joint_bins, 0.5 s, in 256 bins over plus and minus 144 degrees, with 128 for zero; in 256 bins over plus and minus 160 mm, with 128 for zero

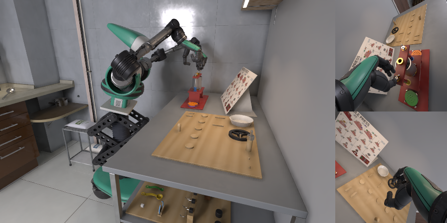R joints 151 66 -95 114 -86 91 -132, 471 -235 328, 6 0 -100, 100 1 6, 17, tips 17 24 106, 17 70 108, 6 43 74, -10 40 66, -21 39 59. L joints 136 58 -101 84 127 -78 -37, 552 239 255, 0 0 -100, -43 90 0, 14, tips 16 -32 124, 24 -62 125, 5 -59 124, -10 -40 58, -22 -39 52. Torso joints 162. Base. Camera 393 -1259 447, -5 94 -35, 100 6 0

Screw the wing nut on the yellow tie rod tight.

128 128 128 128 128 128 128 46 128 128 128 128 128 128 128 128 128 128 128 128 128 128 128 138 129 120 144 99 129 192 72 127 130 128 128 126 128 129 124 129 128 129 132 128 128 131 129 128 128 128
